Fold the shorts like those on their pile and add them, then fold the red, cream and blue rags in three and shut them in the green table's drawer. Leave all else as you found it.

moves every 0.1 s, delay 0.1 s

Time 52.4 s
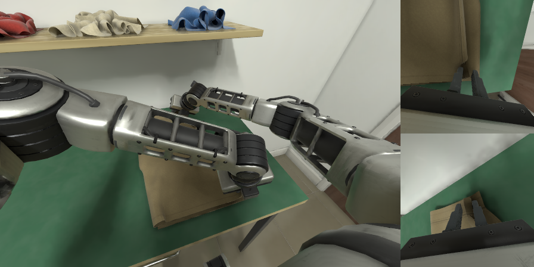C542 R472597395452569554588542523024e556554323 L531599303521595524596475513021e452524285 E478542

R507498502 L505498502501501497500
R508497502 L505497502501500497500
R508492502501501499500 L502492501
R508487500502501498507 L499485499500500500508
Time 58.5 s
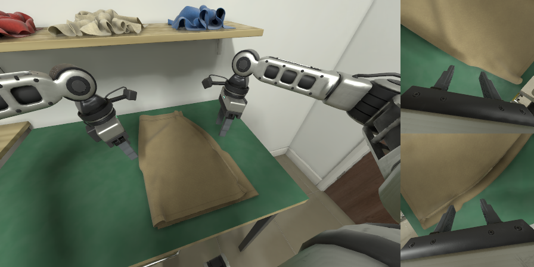C542 R517584349478597494490504599057e591538315 L449584324517598507558496419058e395523263 E478542

R490517496503484501500 L506516507502515501500
R491517497503485501500 L506516507502515501500
R492516497503486500500 L506515506502513501500
R493512497502489500497 L505512504501510501497
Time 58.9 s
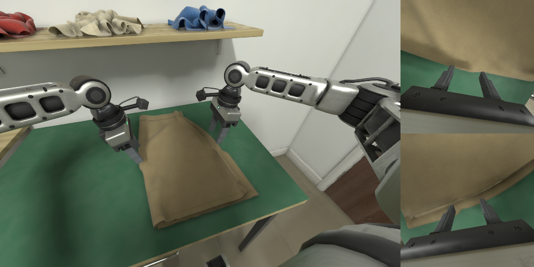C542 R513591347479597493467499594057e589540317 L452591327517598506539499408058e399527266 E478542

R495508498501493500497 L503508503501507501500
R498504499501496500500 L501504502
hold
hold
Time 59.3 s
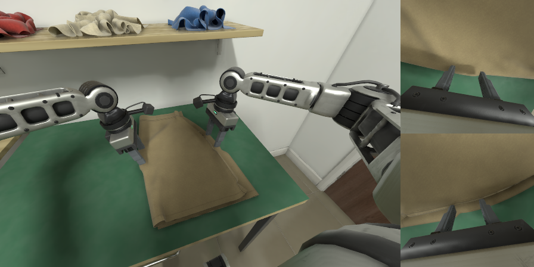C542 R511594346479598493457498590054e587542317 L453594328517598506531500405055e401529268 E478542

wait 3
R500501500 L500501500
R500503500 L500503500
R501505500 L500506499
R501506501 L500506499
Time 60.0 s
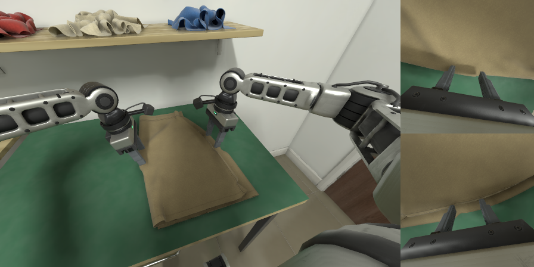C542 R511595346479598493458497590054e587542317 L453594328517598506531500405055e401530268 E478542

R501506501500501500500 L500506500
R500506500 L500506500
R500506500 L501506500
R500506500500500501500 L501505500
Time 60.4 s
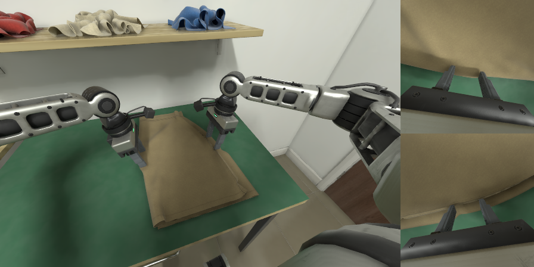C542 R512597346479598493458497591054e587543317 L453597328517598506531500405055e401531268 E478542

R500506501 L500505500
R501506501 L500506500
R501506500 L500506500500501500500
R501506500 L500506499
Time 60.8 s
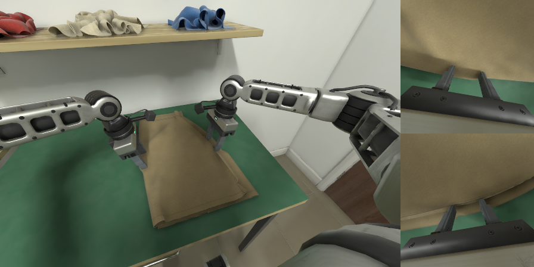C542 R512600347478597493458497591054e587544317 L453599328517598506531500405055e401532268 E478542

R501506500 L500506499
R500504500
L500502500
hold
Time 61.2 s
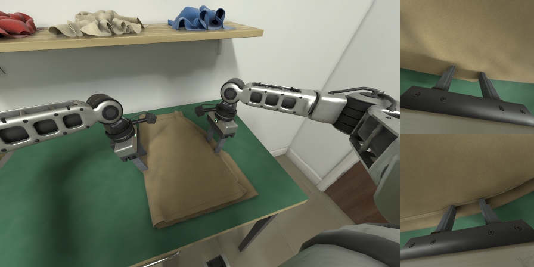C542 R512602347478597493458497591054e588545316 L454601328517598505530500405055e401534268 E478542

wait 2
R500502500 L500502501
R500504500
R500505500 L500502500
R500505501
R500506500 L499502500
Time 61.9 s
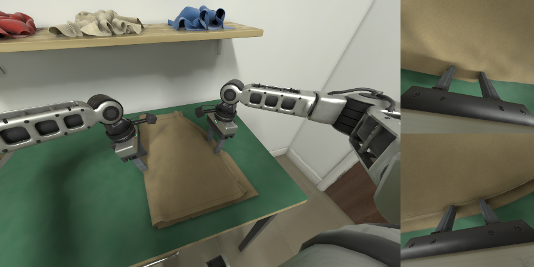C542 R512603347478597493458497591054e587545317 L454602328517598505530500405055e401534269 E478542

R500506500
L500503501
R500505500500500500493 L500502501500500500492
L500502501
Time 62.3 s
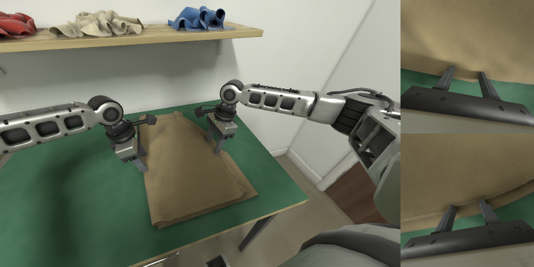C542 R512603347479597493458498591054e587546317 L453602328517598505530500405055e401534269 E478542

hold
L500502501
R500505501501501500493 L500503501500500500495
hold
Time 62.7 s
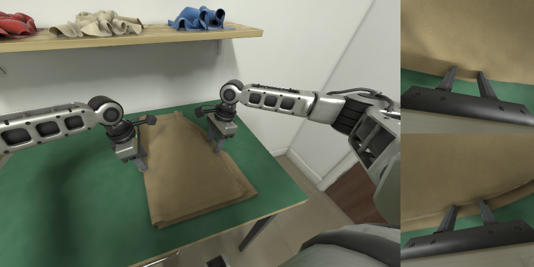C542 R512603347479597492458498591042e587546317 L453602328516598506530500405043e401534269 E478542

hold
R499504502 L500503500
R499504502500500501493 L500504500499500500492
hold
R500505501501500501493 L501503500499500500493
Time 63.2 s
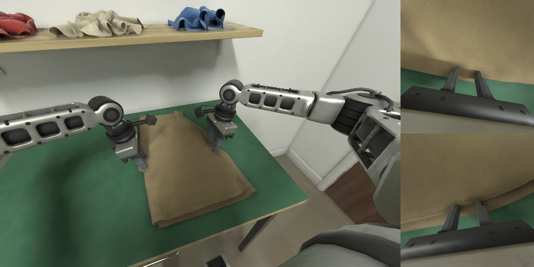C542 R512603347479597492459498591036e587546317 L453602328516598506530500405036e401534269 E478542

hold
R500505501501500500493 L500504500500500500493
hold
R500505502500500500492 L500504500500500500493
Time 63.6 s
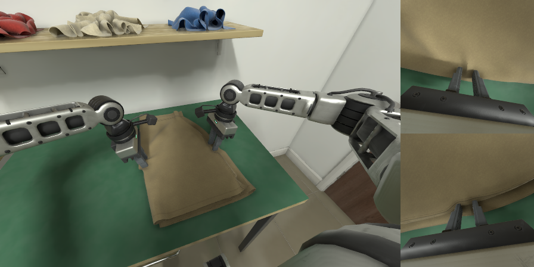C542 R512603347478597493459498591025e587546317 L453602328516599506530500405024e401534269 E478542

hold
R500505502501500500492 L501504500499500500492
hold
R501505501500500500495 L500504500500500500496
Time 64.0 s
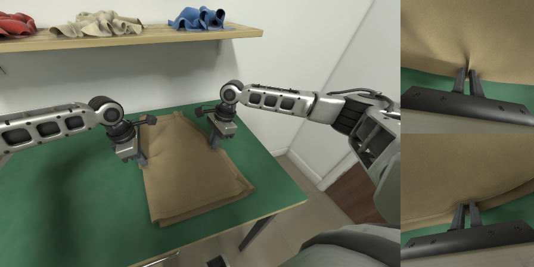C542 R512603347478597493458498591012e587546317 L453602328516599506530500405012e401534269 E478542

hold
hold
hold
L500505500
R501506501
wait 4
R501505501
hold
hold
L500504500
R501506500
hold
L500505500
R501505501
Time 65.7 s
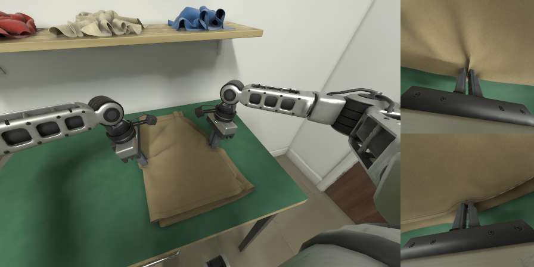C542 R512603347478597493458497591006e587546317 L453602328516599506530501405007e401534269 E478542

hold
hold
R501506500
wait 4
R501505501
L500504500
R501506501
L500505500
hold
hold
R501505500
hold
R501506501
hold
hold
hold
R501505501
hold
hold
L500504500
R501506500
hold
L501505500
R501505501
hold
hold
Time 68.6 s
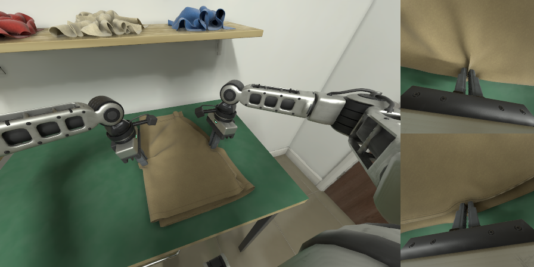C542 R512603347478597493458497591006e587546317 L453602328516599506530501405007e401535269 E478542

R501506500
L500504500499500499500
hold
R501505501
L500505500
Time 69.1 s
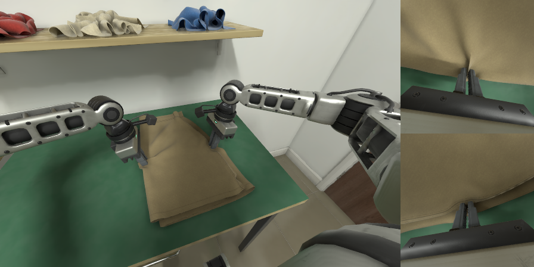C542 R512603347478597493458497591006e587546317 L453602328517598505530500405007e401535269 E478542

hold
R501506500
hold
hold
L501504500
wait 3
R501502501 L500501500
R501497500500501499500 L500496500
R501488500500502499500 L500488500
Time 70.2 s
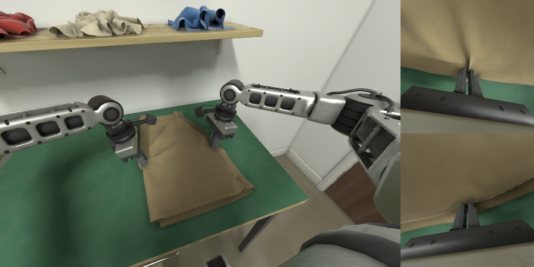C542 R512602347478597493458497591006e587546317 L453602328517598505530500405007e401535269 E478542

R502480500500502499500 L501480499500500500495
R501475500500503500495 L501475498
R501474499499503500500 L500474499
R501473499 L500473500
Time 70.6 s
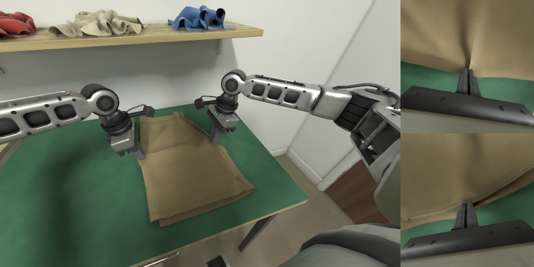C542 R512594346478597493462498592002e588543317 L454593327517598505530500405003e400531268 E478542

R501473500499502499500 L500474499
R501474500500503499500 L500474499e500485499
R501477499 L499477499e500486499
R501482500500502500500 L500483499
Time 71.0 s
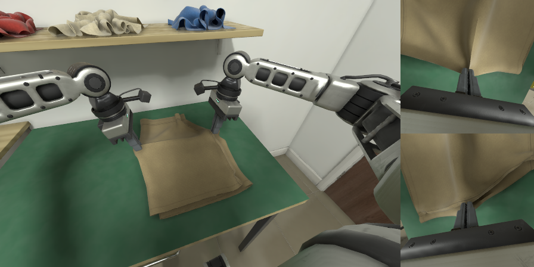C542 R512583346479598493465499594002e588539317 L454582327517598505530500405003e400526267 E478542

R500488500 L500489500
R500495500 L500495500
L500498500
R500500500
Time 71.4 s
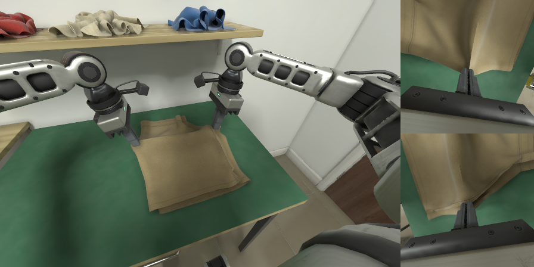C542 R513579346479598493466499594002e588538318 L453579327517598505530500405003e400523267 E478542

hold
R500499500 L500499500
R500496500 L500496500501499501500
R500491500502501500500 L499491500502499501500
R500483500504501501500 L499483500504500501500
R500476501505501502500 L499477500505500502500
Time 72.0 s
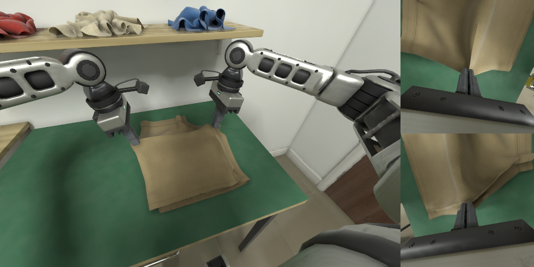C542 R512577346479598494467498594002e588537318 L453577327516599507531501405003e400522267 E478542

R501472501505501502500 L499473500506500502500
R501471500506501502500 L500471500507500502500
R500470499507501502500 L500470500507500503500e498480492
R500470499507501502500e503487498 L500469499507500503500e501486497
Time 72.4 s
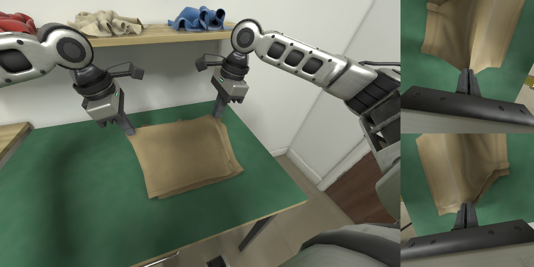C542 R513566346476597503468490594002e589534317 L453566327513598515531510405003e398517264 E478542

R500469500508501502500 L500469499508500503500e498483492
R500469500509501503500 L499471500509500503500e498482491
R501470500511501503500 L500470500511500504500e497482489
R501470500514501503500 L500469500514500504500e496484488
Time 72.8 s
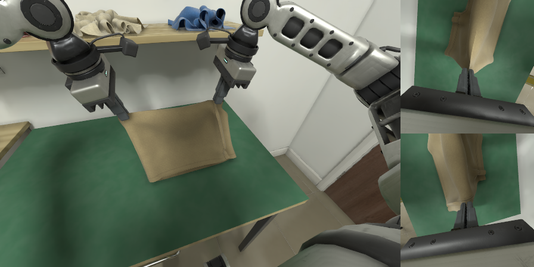C542 R512553346472595514470477593002e590528316 L453553327509596527530523408003e398509261 E478542

R500469499516501503500 L499468499515500505500
R500468498516500503500 L500468498515500505500
R501468499515500504500 L500469498515500505500
R501469498515501504500 L500469498515500505500
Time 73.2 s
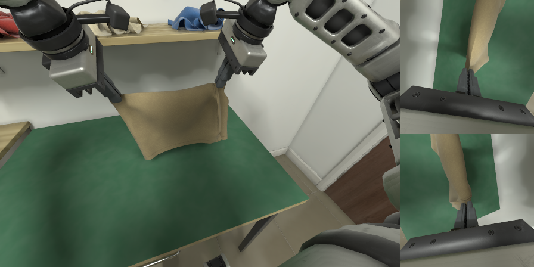C542 R513540346468588535472457586002e593525314 L453540327503589546528544414003e397503256 E478542

R500470497515501503500 L501470497514500505500
R501473497513501503500 L501472497513500504500
R501479498510500502500 L500479498510500503500
R501487499507500501500 L500486499507500502500
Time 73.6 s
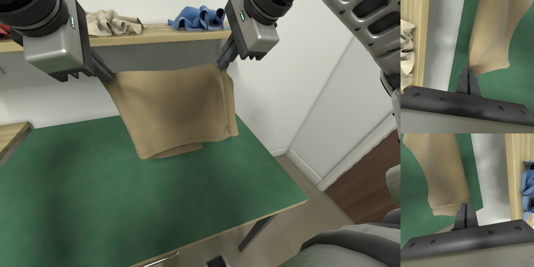C542 R513527345464577552476438575002e594521313 L453527326497577563524562425003e396498252 E478542

R500493500 L500493499
hold
L500500500
hold
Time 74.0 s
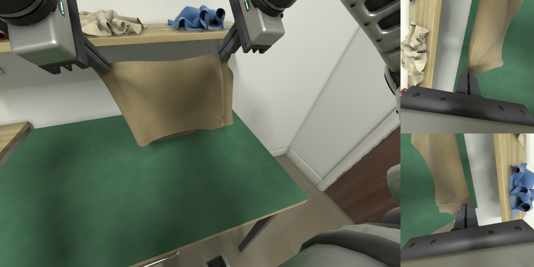C542 R513523345464574557477434571002e594521313 L453523325496573568523567429003e395497250 E478542

hold
hold
hold
hold
